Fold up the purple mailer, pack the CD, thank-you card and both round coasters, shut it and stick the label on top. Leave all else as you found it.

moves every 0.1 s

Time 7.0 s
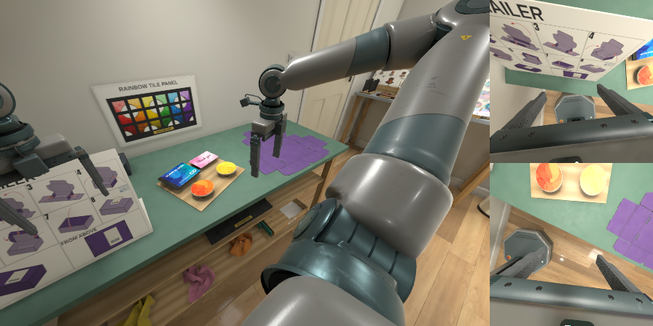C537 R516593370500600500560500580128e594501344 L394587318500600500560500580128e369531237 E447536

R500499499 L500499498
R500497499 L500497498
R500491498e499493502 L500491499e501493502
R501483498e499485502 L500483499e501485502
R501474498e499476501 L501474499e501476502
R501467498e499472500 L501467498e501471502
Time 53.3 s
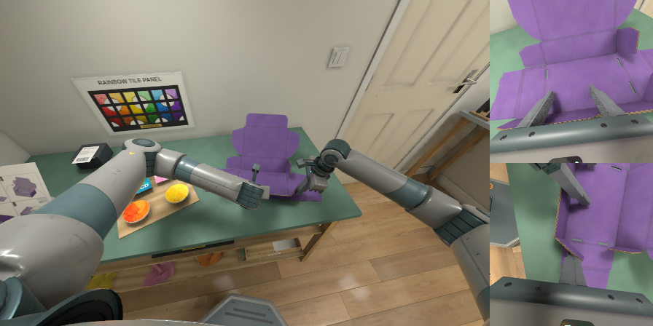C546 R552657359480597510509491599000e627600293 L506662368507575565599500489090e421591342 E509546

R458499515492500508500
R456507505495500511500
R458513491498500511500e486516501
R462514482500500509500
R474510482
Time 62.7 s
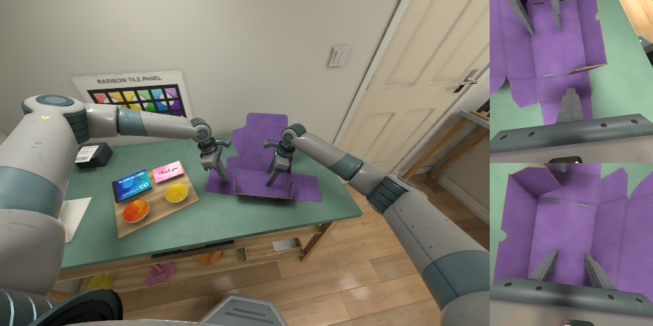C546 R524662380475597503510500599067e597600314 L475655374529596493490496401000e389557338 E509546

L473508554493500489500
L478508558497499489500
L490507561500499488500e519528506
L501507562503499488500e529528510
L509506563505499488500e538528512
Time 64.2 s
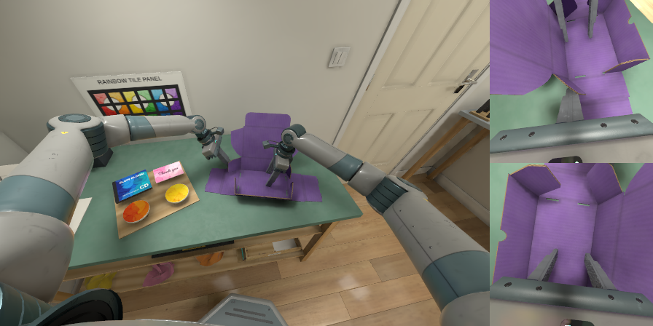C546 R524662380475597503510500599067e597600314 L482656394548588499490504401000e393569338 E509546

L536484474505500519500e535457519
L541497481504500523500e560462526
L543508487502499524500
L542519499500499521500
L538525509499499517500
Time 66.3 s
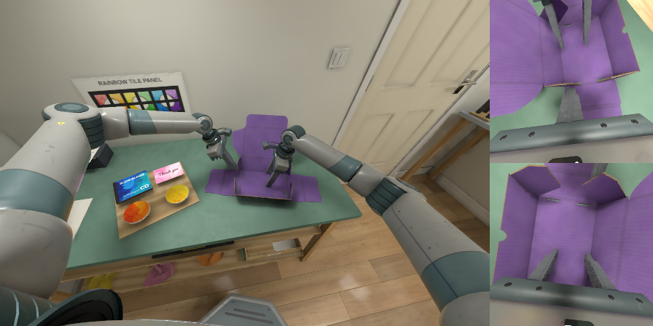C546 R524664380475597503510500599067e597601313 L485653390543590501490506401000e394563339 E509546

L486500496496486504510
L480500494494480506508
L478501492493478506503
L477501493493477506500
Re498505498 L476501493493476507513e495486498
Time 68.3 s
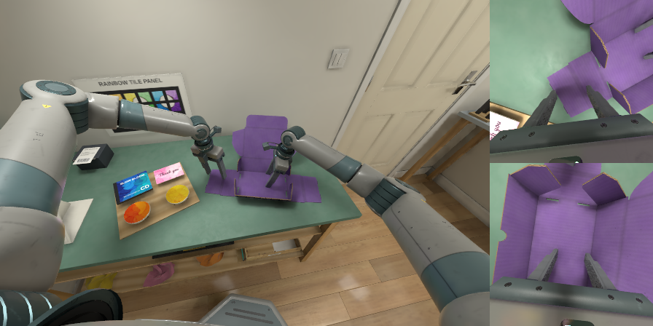C546 R524664380475597503510500599067e597602313 L464658381512599503591490460076e393550339 E509546

L497504495495476504514e511500505
L498510495495478504500
L499516495496482504500
L500515496497488503500
hold
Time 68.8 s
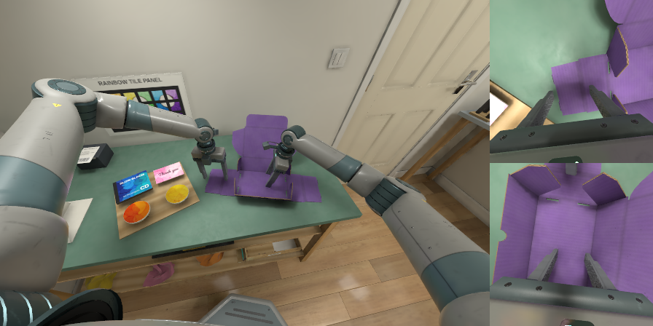C546 R524664380475597503510500599067e597601313 L463661379506600499599494487090e397550341 E509546

hold
L500501500500499500500
hold
L500500500
L500500500
L501504499
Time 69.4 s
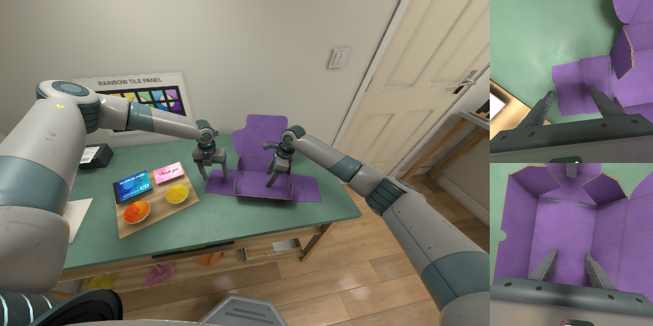C546 R524664380475597503510500599067e597601313 L463662379506600499599494490090e397551341 E509546

L503508499501500500500
L505508498
L506505498
L507502498
L507499499
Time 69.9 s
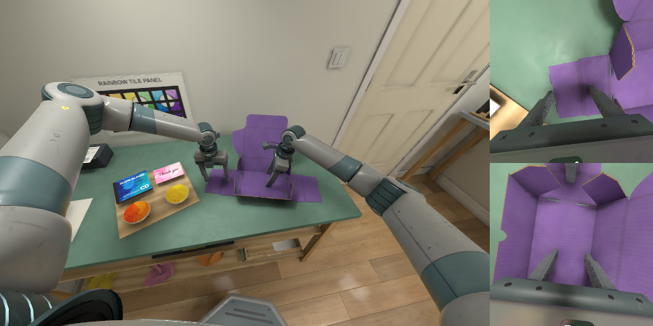C546 R524664380475597503510500599067e597601313 L464664379506600500599494490090e398552342 E509546

L507489499
L506478499
L511469498
L516467498e505482501
L523469497e511482503
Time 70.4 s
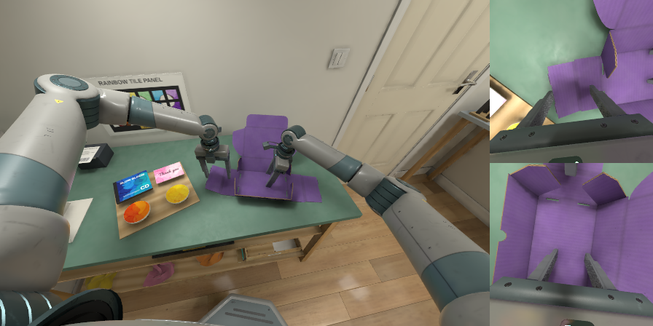C546 R525664380475597503510500599067e597601313 L467656379505600500599495490092e399548342 E509546

L527474497
L523482497
L513491498
L495499500
L478506502
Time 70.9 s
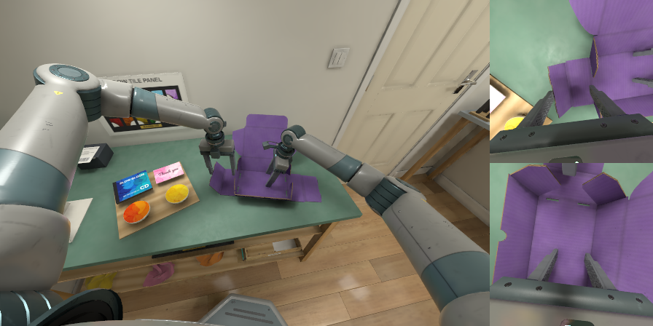C546 R524663380475597503510500599067e596601314 L471650378505600500599495490090e402543343 E509546

L469517503
L471527503e482518494
L481535501e494522499
L492536500e502522502
L503520499e508513504
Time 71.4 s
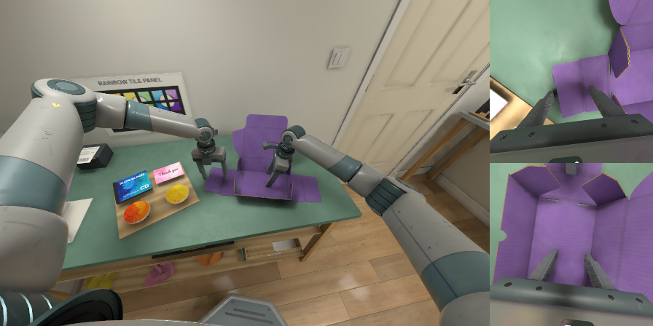C546 R524664380475597503510500599067e597601313 L463660379506600500599494490090e396550341 E509546

L509500499500500500488e509502504
L512482499e506490502
L512473498500500500460
L516473498500500501460
L524478497500500501475
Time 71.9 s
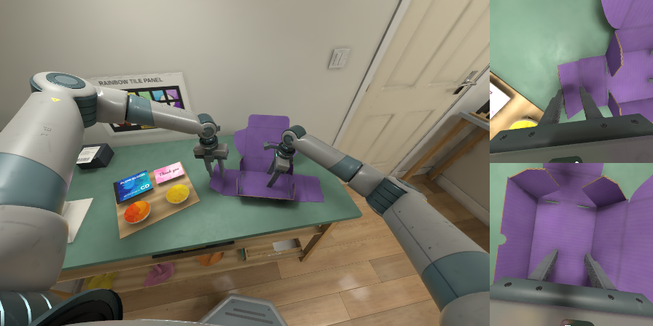C546 R526664380476597503510500599067e597601314 L466656379505600500599495490041e399547342 E509546

L521487497500500501500
L512494498500500501500
hold
L502499499
hold
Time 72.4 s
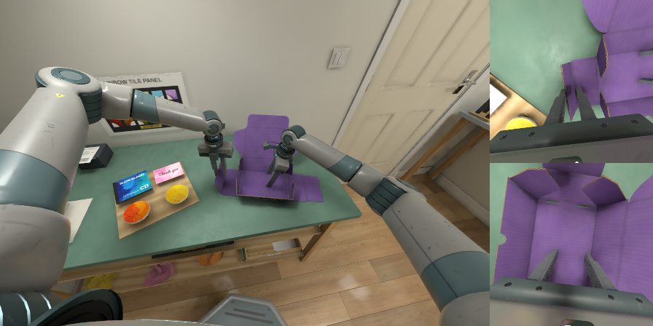C546 R525664380475597503510500600067e597601314 L470652378503600500599497490026e402545343 E509546

hold
L504500498500500501500
L506500498500500502487
L508500497
L507500497500500502500
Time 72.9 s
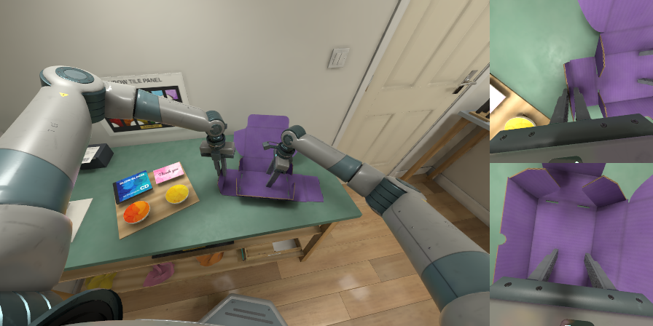C546 R525664380475597503510500599067e597601314 L472652378502600500600498490013e403545344 E509546

L505500498500500502500
hold
hold
L501500500500500500487
hold
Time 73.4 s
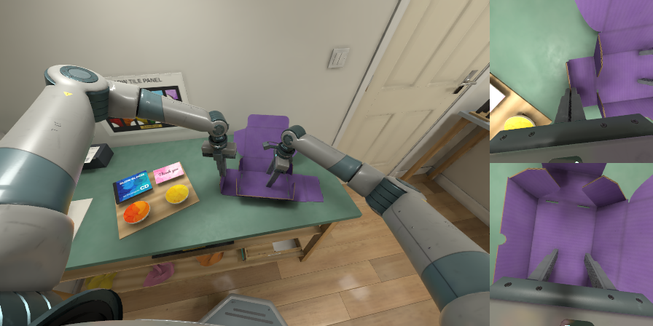C546 R525664380475597503510500599067e597601314 L472652378500600500600500491002e405544344 E509546

hold
hold
L502498499500500500500
L507486499500500503500
L513471498500500506500e522479504
L523462497501500508500e535473506
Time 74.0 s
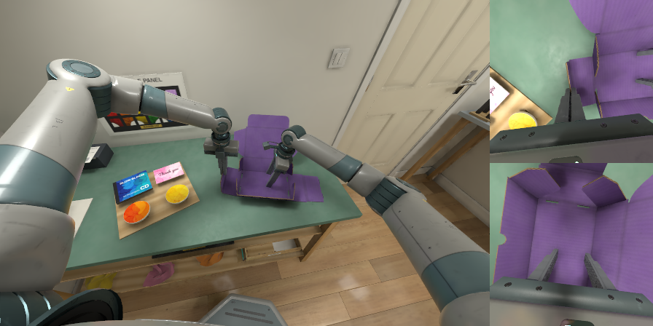C546 R525664380476597503510500599067e597601313 L474648377495600501599505491002e408542345 E509546

L532460496501500509500e546472507
L540466496501500509500
L543473495501500508500
L531483497
L515492498500500500510
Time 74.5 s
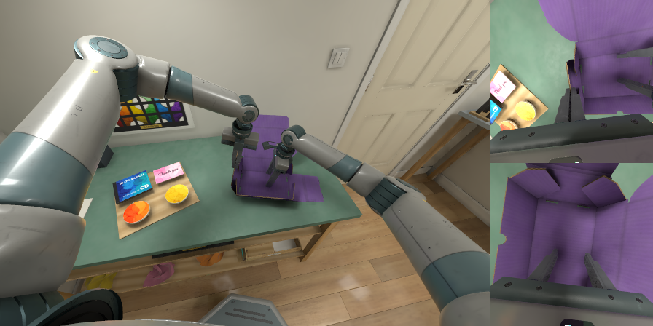C546 R524664380475597503510500599067e596601314 L487636376483598501598517491007e426533347 E509546

L500498500500500497500
L491500500500500495512
L479497502499500492500
L467494503499500488500
L457493504498500483500e424506482
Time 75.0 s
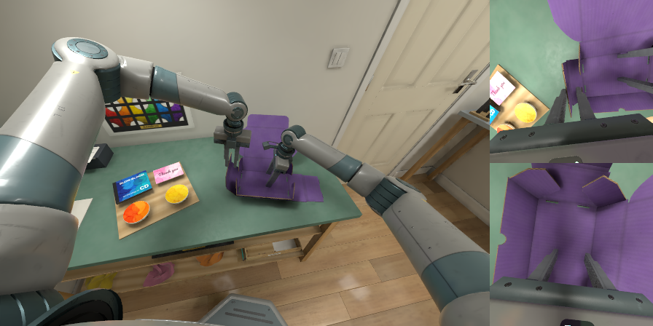C546 R524664380475597503510500599067e596601313 L481635377492600501599508491024e417533346 E509546

L451495504498500480485e417511476
L449499504498500478500e414519470
L450501505498500478500e421524468
L463502504498500484500
L478501502499500490500
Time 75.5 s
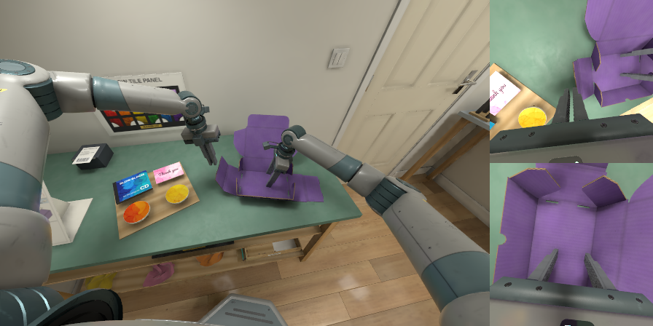C546 R525664380476597503510500600067e597601314 L463635379519598498598481491008e386539335 E509546

hold
hold
hold
hold
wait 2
R504488496500500499500
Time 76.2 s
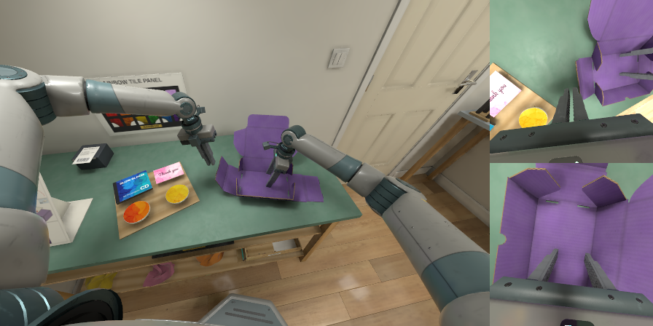C546 R525664380476597503510500599067e597601314 L462635379521598498597479491008e382540333 E509546

R510468493500500498504
R519449489500500495500
R526438485500499492511
R532439482499499489500
R538446483498500487510 L501499498
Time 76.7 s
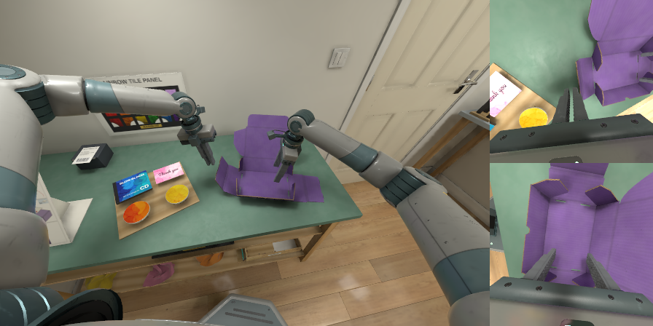C546 R531647375483598502509499600078e603593314 L462635378521598498597479491008e382540332 E509546

R548464488498500485500
R555482492498500485527
R545499496498500488500
R527510497
R512516498
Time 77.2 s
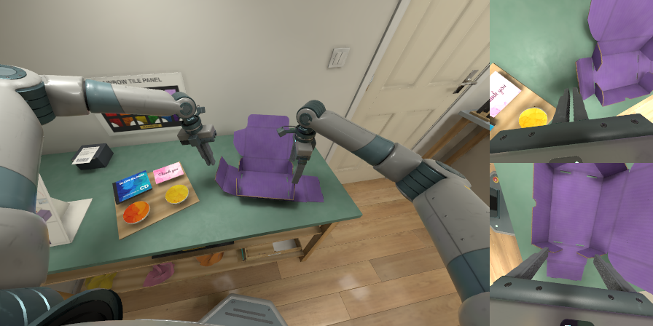C546 R549641373500600500509500600115e609585314 L462635378521598498597479491008e382540332 E509546

R504518498
R501514496
R500510494
R500507492
R500509492500500500489
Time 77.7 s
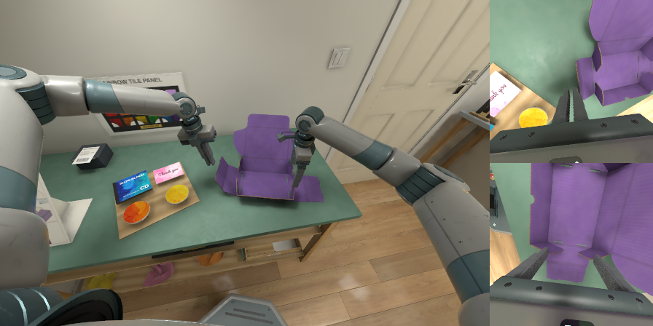C546 R549645372501600501509499600114e610588313 L462635378521598498597479491008e382540332 E509546

R500510494
R500510496499500501482
R500512496
R500513498499500500479
R500516498499500500500
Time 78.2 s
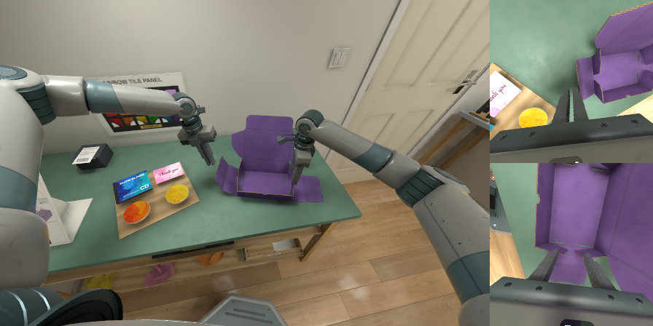C546 R549647371500600501510499600065e610589312 L462635378521598498597479491008e383540333 E509546

R500515499500500500481
R500515498
R500511498500500500483e499502500
R501512498
R500508499499500500488
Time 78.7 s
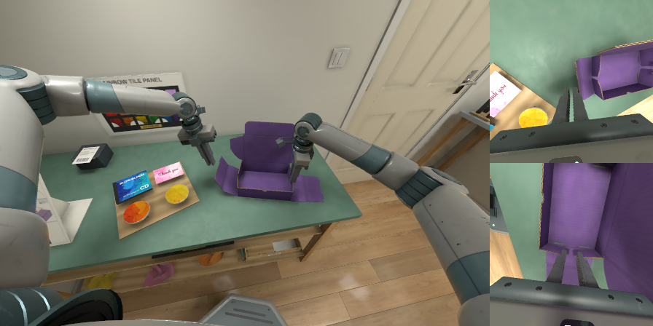C546 R549650371501600501510499600014e610590312 L462635378521598498597479491008e383540332 E509546

R500509498
R500506498
hold
hold
R500506499
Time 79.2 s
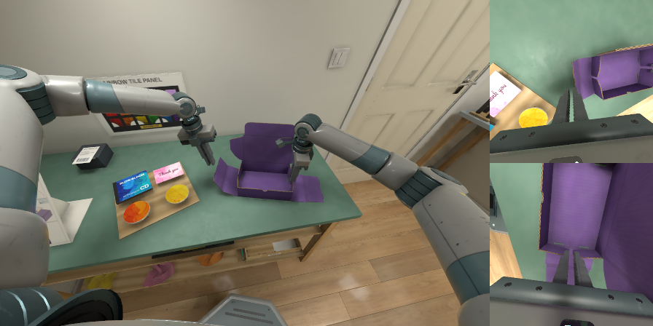C546 R549651371501600500510500600012e610590312 L462635378521598498597479491008e383540333 E509546

hold
L501501499500500499500
L502509499499500492500
L503517499498500485500
L503524499498500479500
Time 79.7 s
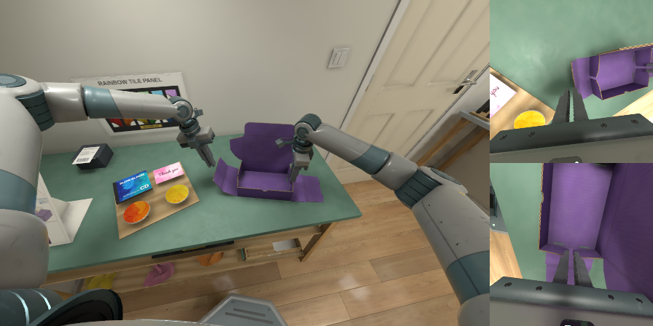C546 R549651371501600500509500600012e610590312 L462637378527596497596472491008e380544332 E509546

L503527500498500476500
L503527500498500475500
L504528500498499476500
L511532499499499481500
L519533498499499486500e504537499
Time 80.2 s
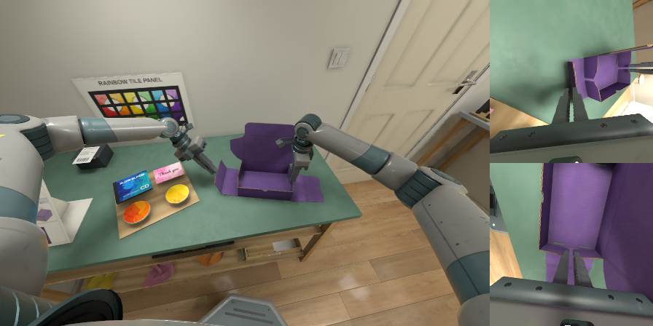C546 R549651371501600500510500600012e610590312 L464650378557582494581442493008e371562325 E509546

L526521497499500490500e510524505
L530506497499500492506
L532499496499500491500
L534493496499500490515
L535491496499500489500
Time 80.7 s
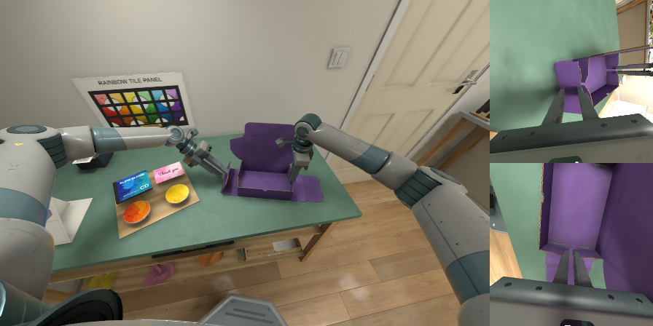C546 R549651371501600500509500600011e610590312 L474651378568573494573432493031e373569326 E509546

L537489496499500490521
L538492495500499495500
L538495495501499502500e523491518
L537500494504498510500
L531503494506496516493
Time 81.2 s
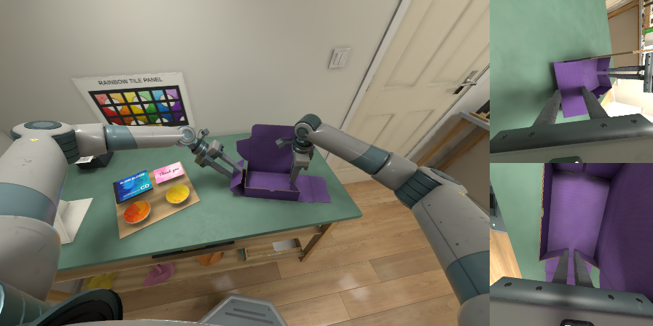C546 R549651371501600500509500600013e610590312 L488648376570571495571429494053e380569330 E509546

L521503494509495519500
L513503495510494521497
L507505495511494521500e541446522
L504506496512495521500e541459519
R500502498 L502507496513495521500e538477516
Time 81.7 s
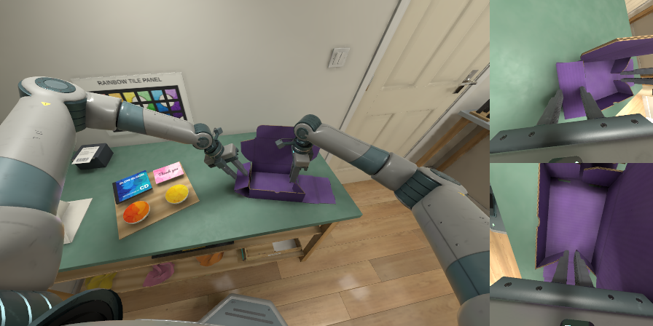C546 R549651371501600500510500600014e610590312 L493650374546588511589455492044e393548339 E509546

L501508496514495521495e534493514
L501510497515495521500
L500515498515496521500
L501521497514497521500
L502519499514498520497
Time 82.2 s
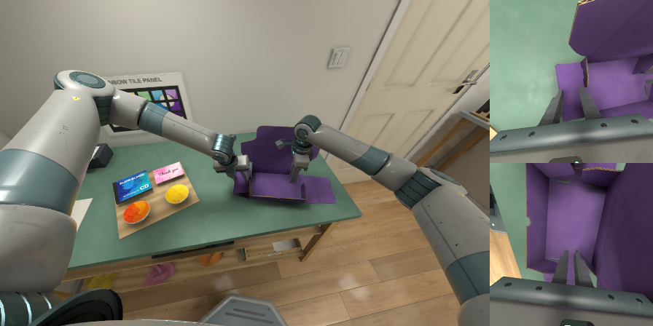C546 R549652371501600500509500600014e610591311 L493656373520593530598482491035e407547344 E509546

L502520498514498518500
L500522498513499516500
L498517499e527519506
L496510500505500506489
L494504500
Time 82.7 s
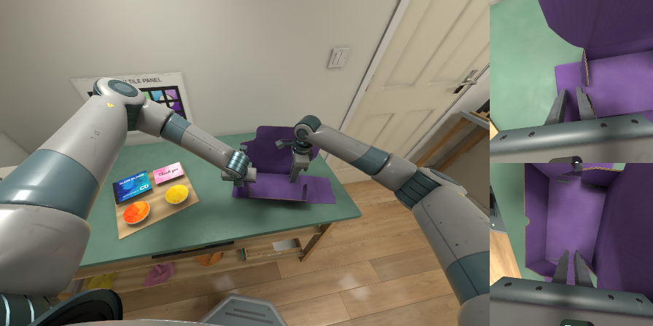C546 R549652371501600500509500600014e609591311 L493662373504591542600500490025e420553348 E509546

L492501500501500501487
L492499500
L493498500500499501488
L494498501
L495498501
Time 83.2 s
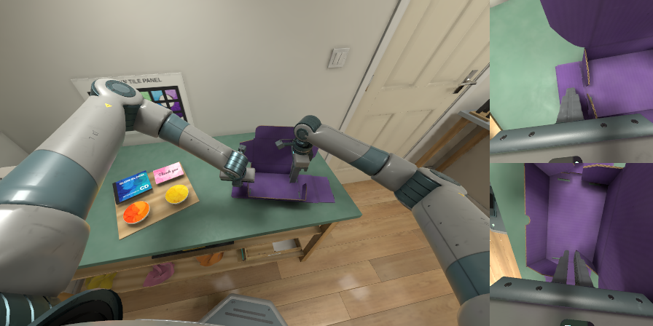C546 R549652371501600500509500600014e610591311 L492662373504591542600500491000e419553348 E509546

hold
hold
hold
hold
L497497500500500500500
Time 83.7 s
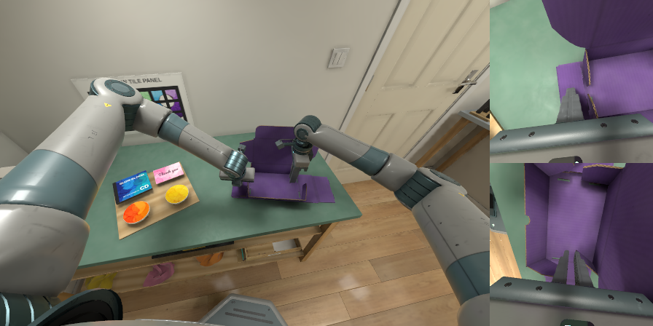C546 R549652371501600500510500600014e609591311 L491662373504591542600500491000e419553348 E509546

L492483498496500498500
L485467497491501497500
L478457498485501495500
R500499498 L473456501482501493500e454462483
R505488497 L472463503482501493500
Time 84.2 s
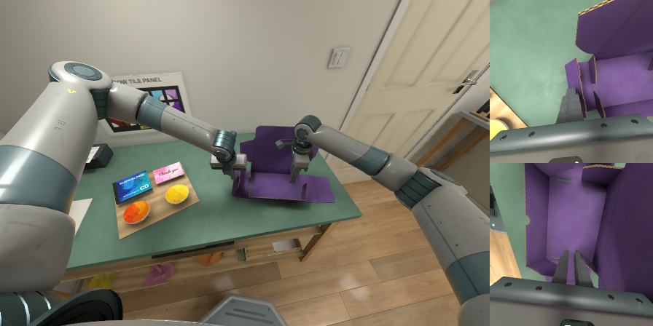C546 R549652370501600500510500600014e610591311 L485651372508595530599495491000e408543344 E509546

R510476495500500500513 L472471504483500493510
R515469496501499501500 L473477504484501493507
R518468498501498501540 L473481504485500494509
R518470500500498501540 L474486504485501494500
R518473501500498500523 L477490504486501494500
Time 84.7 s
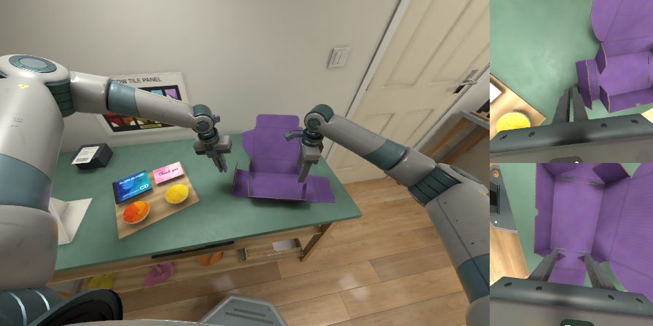C546 R555641370500600501508499600079e615586310 L473641375517598506598483492008e393538338 E509546

R513481501 L484495502489501496500
L492497501
hold
R502498499
hold
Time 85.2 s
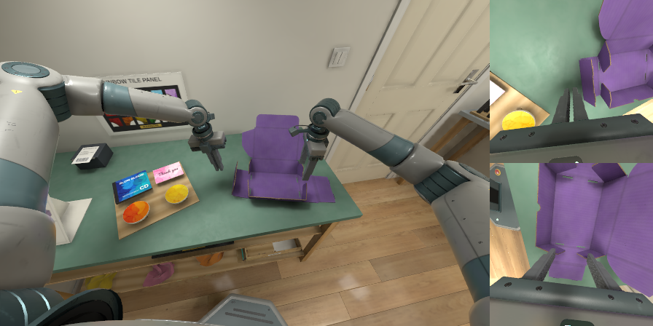C546 R558637370500600501507499600080e617583310 L470640375520598499598480493008e389540336 E509546

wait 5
R501498498 L500499498
hold
hold
R500499499
hold
hold
R506502501499500501500
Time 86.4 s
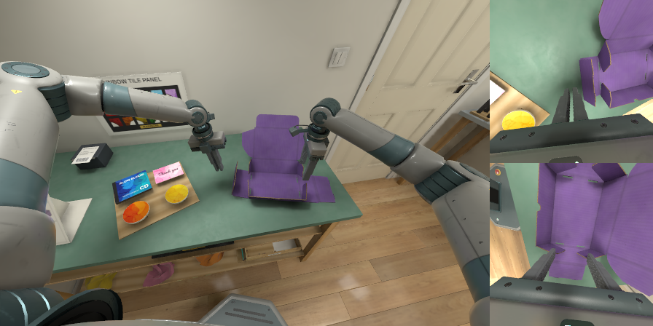C546 R558637370500600501507499600080e617583309 L470640375520598499598480493008e389540336 E509546

R511506502499500501526
R511511502
R507515500
R503517499
R501518499
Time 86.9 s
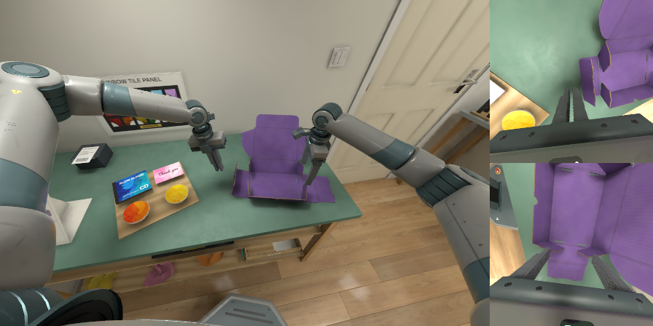C546 R561642371499600500507501600106e618585308 L470640375520598499598480493008e389540336 E509546

R500514497
R499511495
R499508493
R500509494499500500491 L501499499
R500510495
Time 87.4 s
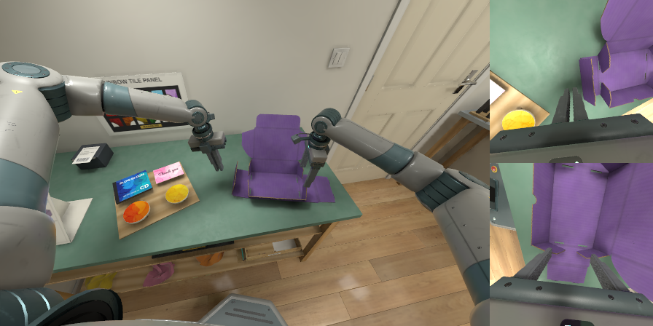C546 R561645370499600501507499600098e619587307 L470640375520598499598480493008e389541337 E509546

R500510497498499500482
R500512498
R500512498499500500482
R500514498
R500513499500500500484
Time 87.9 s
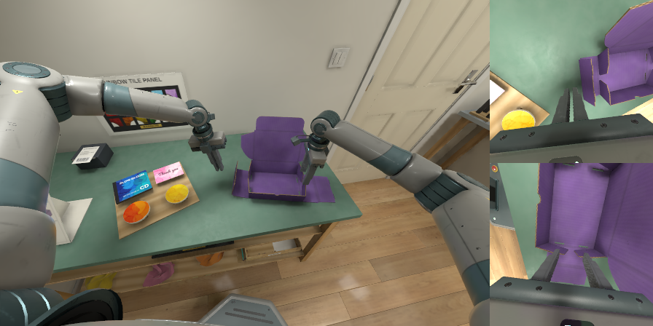C546 R561648370499600500507500600046e618588307 L471640375520598499598480493008e389541337 E509546

R500514498
R500510499499500500486
R500511498499500500500
R500508498499500500487
R500509498
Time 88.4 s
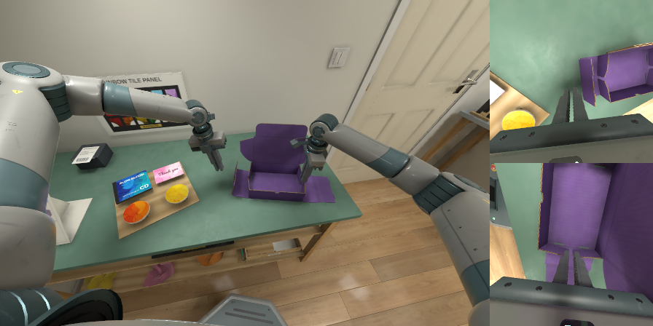C546 R561650370499600500507500600012e618589306 L471640375520598499598480493008e389541336 E509546

R500506498
hold
R500506498
hold
hold
L514497499500500496500e505501503
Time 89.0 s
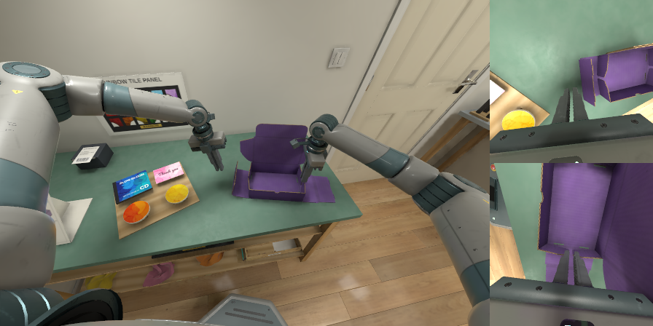C546 R561650370500600500507500600011e618590307 L471640375520598499598480493008e389541337 E509546

L528495498500500493539e509502505
L539493498499500490500
L543496498499500490540
L541508499499500491540
L538523498500500493540
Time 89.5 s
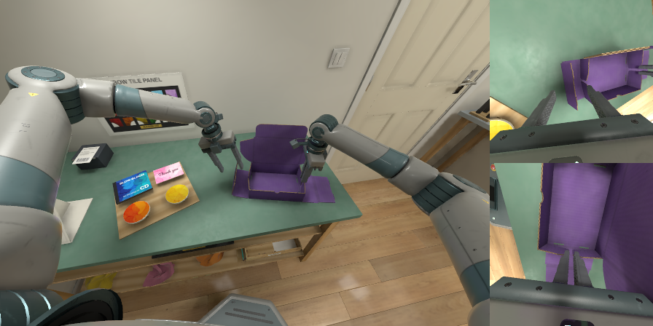C546 R561651370500600500507500600011e618590307 L485640375532595498595468493089e394543339 E509546

L532539498500500495521e525529513
L528547498e526529512
L523546498
L518540497
L514522498
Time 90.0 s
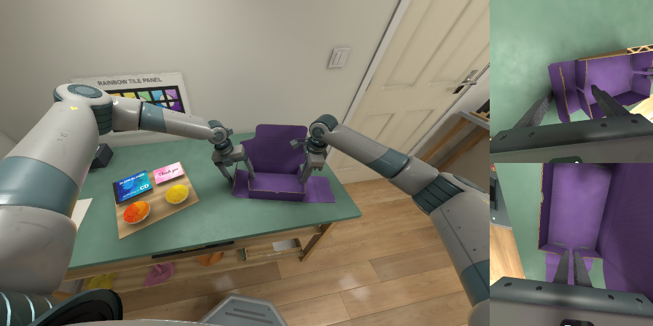C546 R561651370500600500507500600011e618590307 L495657374535594497594465493100e403554343 E509546

L511505498
L508492499500499499500
L508485499500500498500
L510483499500500497500
L512483498500500496500
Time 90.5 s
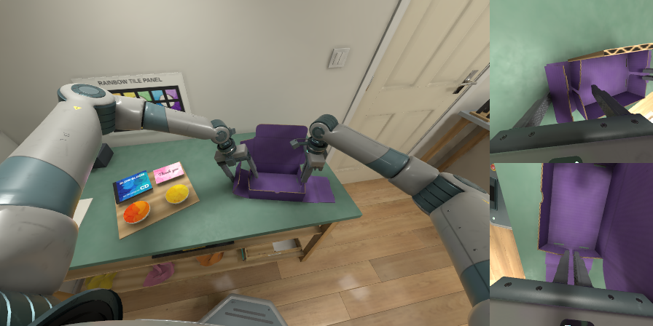C546 R561651370500600500507500600011e618590307 L498654374536593498593464494101e405554344 E509546

L513483498500500494500
L513484498499500491500
L509488498
L506493499
L503497499500500497500
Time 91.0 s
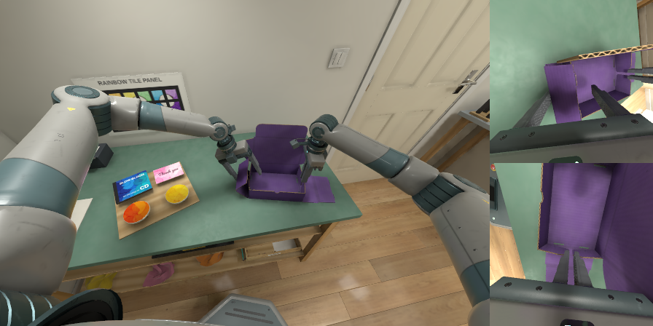C546 R561651370500600500507500600011e618590307 L501650374543590497590457494100e402554343 E509546

hold
hold
hold
L506494499500500495500
L511489498499500491500
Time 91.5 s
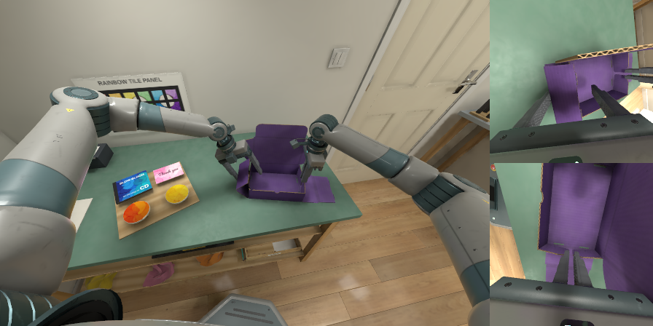C546 R561651370500600500507500600011e618590307 L503649374546589497589454494100e401555343 E509546

L515485498499500485500e486517494
L515485498498500482500e481524491
L514487498498500480500e477530488
L511490499499500480500e477537486
L503495499500500484500e478532486
